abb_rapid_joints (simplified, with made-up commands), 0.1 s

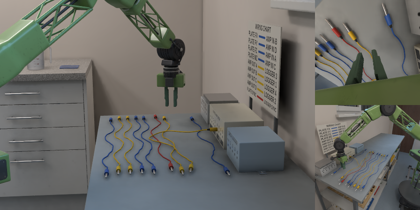R joints -5 55 76 0 50 -28, 1025 75 70, -1 0 -100, 54 -84 0, 24. Torso joints 658. Base. Camera -433 -1349 538, 68 70 -22, 72 -70 -1
MoveAbsJ [-4.5,54.9,75.8,-0.3,49.8,-28.2], v10, fine, tool0;
g_MoveTo 23.6;
Set_torso [657.9];
Set_base [0.0,0.0,0.0];

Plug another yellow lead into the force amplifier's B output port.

MoveAbsJ [-7.0,56.9,73.4,-0.5,49.9,-37.3], v400, fine, tool0;
Set_base [0.1,0.0,0.0];
